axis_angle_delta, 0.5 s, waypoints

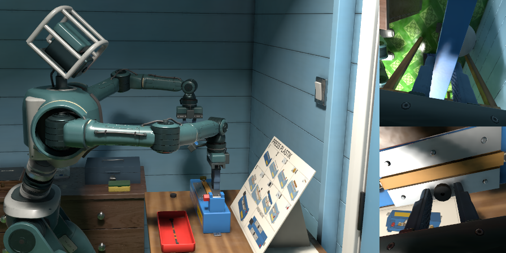R 552 -64 898, 1 -1 -100, 0 100 -1, 33. L 519 406 972, 0 -1 -100, 100 -1 0, 25. Base. Camera 230 -1763 1477, 13 97 -21, 99 -13 2

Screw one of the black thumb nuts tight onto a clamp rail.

right position: 0.0 0.0 0.0; rotation: 0.00 -0.01 -1.00 19.4; gripper: 0.0
left position: 0.1 0.0 0.1; rotation: -0.44 0.89 -0.10 0.3; gripper: 0.0
base: 0.0 0.0 0.0
